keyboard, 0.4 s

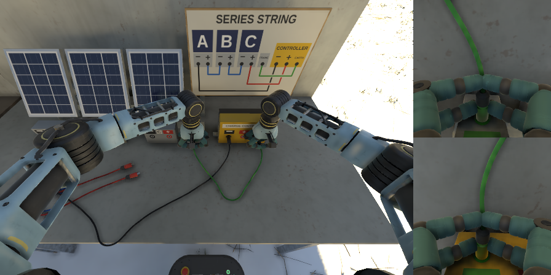R 211 551 403, 0 100 0, -100 0 -5, 0, tips 19 -5 107, 19 5 106, -19 12 107, -19 -12 107. L -53 552 403, 0 100 2, -100 0 -4, 0, tips 19 5 106, 19 -4 106, -19 -11 107, -19 13 108. Base. Head 0 51. Camera 1460, 0 78 63, 100 0 0

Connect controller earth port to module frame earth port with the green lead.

R> z33 thumb 0 -32 14 index 0 38 23 middle 0 34 23 ring 0 -34 24 L> z33 thumb 0 31 14 index 0 -39 23 middle 0 -34 23 ring 0 34 23
